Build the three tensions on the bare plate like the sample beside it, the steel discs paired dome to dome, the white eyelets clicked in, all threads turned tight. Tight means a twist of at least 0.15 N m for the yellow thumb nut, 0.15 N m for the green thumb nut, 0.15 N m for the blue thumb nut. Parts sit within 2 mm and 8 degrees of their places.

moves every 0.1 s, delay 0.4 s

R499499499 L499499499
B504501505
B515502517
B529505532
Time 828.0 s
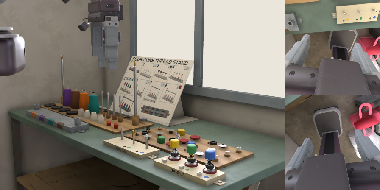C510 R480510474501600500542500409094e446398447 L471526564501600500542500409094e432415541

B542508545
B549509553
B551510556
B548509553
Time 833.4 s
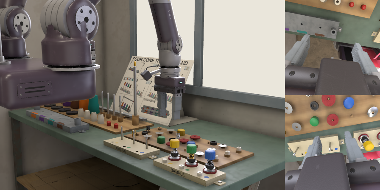C510 R524565540500600500565500424052e501447512 L443538612500600501565500424094e421427573

hold
hold
hold
hold
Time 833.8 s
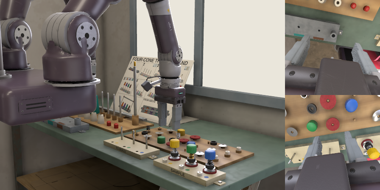C510 R524573540500600500565500424052e501455512 L443546612500600501565500424094e421435573

R500500499
R501501499
R501504499
R503510501
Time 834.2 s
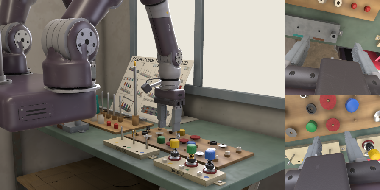C510 R524574540500600500565500424052e500457512 L443547612500600501565500424094e420437572

R506517502499500500500
R506522502
R504522501
R501518500
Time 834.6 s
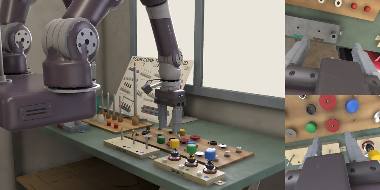C510 R524575540500600500565500424052e501457512 L443547612500600501565500424094e420437572

R500512499
R500507499
hold
hold
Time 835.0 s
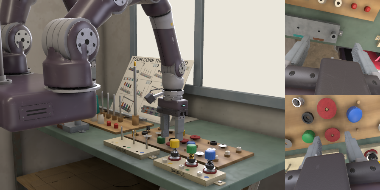C510 R526583541500600499565500424052e504465515 L443547612500600501565500424094e420437572

R499499499501500500478
hold
hold
hold
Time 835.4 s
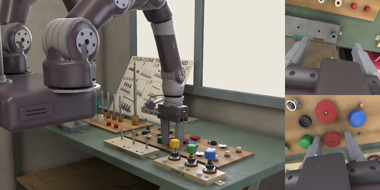C510 R527587541500600499565500424052e505468516 L443547612500600501565500424094e420437572

hold
R500494499
R498487499
R486481504
R471478510
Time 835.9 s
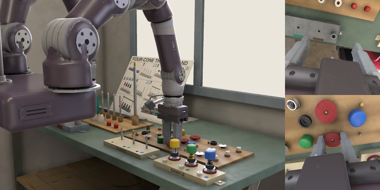C510 R526587541500600500565500424035e505468516 L443547612500600501565500424094e420437572

R459480514499500500500
R452484517
R450486518
R449487518
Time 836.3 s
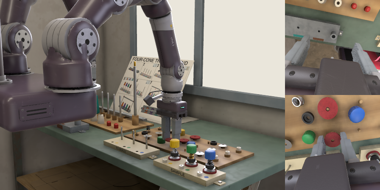C510 R524582542500600500565500424035e503464515 L443547612500600501565500424094e420437572

R451488518
R454490517
R466497511
R481504506
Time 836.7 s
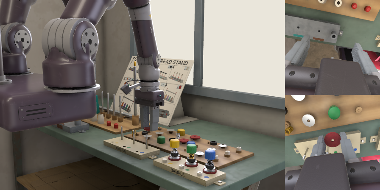C510 R505575549501600499565499424035e489457519 L443547612500600501565500424094e420437572

R492506502
hold
hold
hold
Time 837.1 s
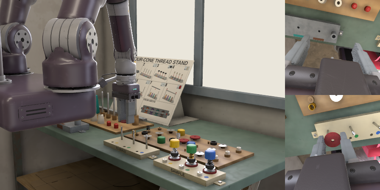C510 R487571556501600499565499424035e476454522 L443547612500600501565500424094e421437572

R499501499
R499503500
R498505500
R498505500
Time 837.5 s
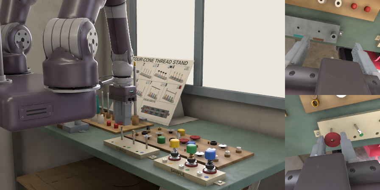C510 R485573557500600500565500424035e476456523 L443547612500600501565500424094e421437572

R499505499
R500504498
R500502499
R500500499
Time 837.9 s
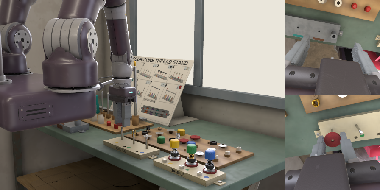C510 R484575557500600500565500424035e475457524 L443547612500600501565500424094e420437572

hold
hold
R500509499
R500518499
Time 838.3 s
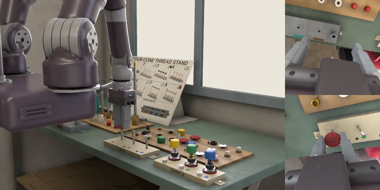C510 R484577557500600500565500424035e476458525 L443547612500600501565500424094e420437572

R500523499
R500522499
R500514499
R500505499500500499514
hold
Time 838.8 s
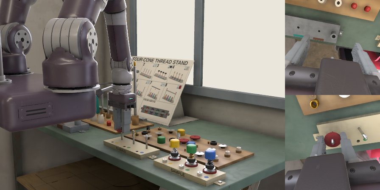C510 R484581558500600499565500424035e476462526 L443547612500600501565500424094e421437572

hold
hold
R500498499
R501493499
